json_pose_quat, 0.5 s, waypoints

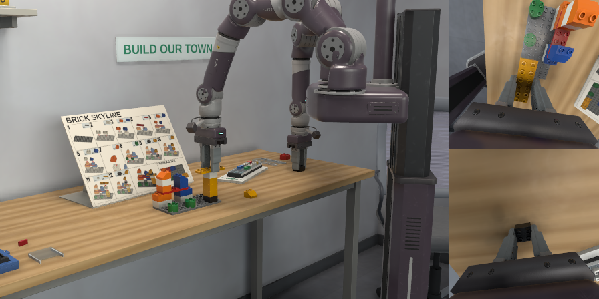R 196 -451 800, 0 0 -100, 53 85 0, 30. L 436 33 895, 0 1 -100, 81 -58 0, 33. Base. Camera 81 1600 1261, 19 -96 -19, -98 -19 -1
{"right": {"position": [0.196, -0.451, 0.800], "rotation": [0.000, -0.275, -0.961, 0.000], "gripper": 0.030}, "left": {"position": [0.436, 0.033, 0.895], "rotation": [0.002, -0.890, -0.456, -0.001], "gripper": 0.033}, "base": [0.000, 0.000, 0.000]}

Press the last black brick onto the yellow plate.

{"right": {"position": [0.196, -0.449, 0.813], "gripper": 0.000}, "left": {"position": [0.436, 0.034, 0.907], "gripper": 0.047}}
